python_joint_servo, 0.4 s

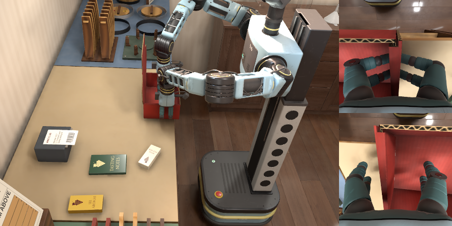R joints 110 20 -122 93 107 -70 -28, 477 -87 854, 0 -9 -100, -4 100 -9, 112, tips 19 -66 131, 19 66 131, -19 66 131, -19 -66 131. L joints 107 34 -121 102 101 -67 -28, 463 133 840, 0 0 -100, 1 100 0, 4, tips 19 10 108, 19 -11 108, -19 -10 108, -19 10 108. Torso joints 628. Base. Camera 518 1216 1803, -5 -75 -66, -100 2 5
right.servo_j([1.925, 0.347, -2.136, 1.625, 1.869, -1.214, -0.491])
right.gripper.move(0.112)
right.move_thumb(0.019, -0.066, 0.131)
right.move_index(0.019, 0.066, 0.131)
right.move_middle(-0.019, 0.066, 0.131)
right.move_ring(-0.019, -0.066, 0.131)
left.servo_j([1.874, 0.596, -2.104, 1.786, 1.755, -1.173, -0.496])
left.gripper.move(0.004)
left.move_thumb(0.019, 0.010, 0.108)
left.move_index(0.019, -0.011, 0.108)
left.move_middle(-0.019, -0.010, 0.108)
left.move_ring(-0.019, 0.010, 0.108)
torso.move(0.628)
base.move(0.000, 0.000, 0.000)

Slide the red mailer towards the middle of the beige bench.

right.servo_j([1.859, 0.258, -2.129, 1.351, 1.913, -1.253, -0.667])
right.move_middle(-0.019, 0.065, 0.131)
left.servo_j([1.810, 0.503, -2.067, 1.534, 1.806, -1.205, -0.647])
left.gripper.move(0.000)
left.move_thumb(0.019, 0.005, 0.105)
left.move_index(0.019, -0.004, 0.103)
left.move_middle(-0.019, -0.003, 0.102)
left.move_ring(-0.019, 0.002, 0.102)
